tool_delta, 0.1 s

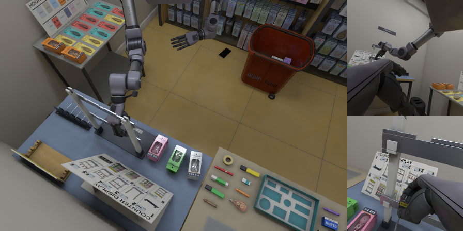R -217 865 394, 31 90 -32, -46 -15 -88, 23, tips 15 28 124, 22 66 125, 5 66 125, -11 40 65, -27 38 59. L 13 930 1055, -88 46 14, 39 50 78, 96, tips 15 12 123, 26 -105 124, 5 -106 125, -16 -106 122, -40 -102 103. Base. Camera 1072, -1 88 48, 100 1 0

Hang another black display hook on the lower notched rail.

R507499485500500500500t500500500i500500500m500501500r500500500l500499501 L500500500 B500500500
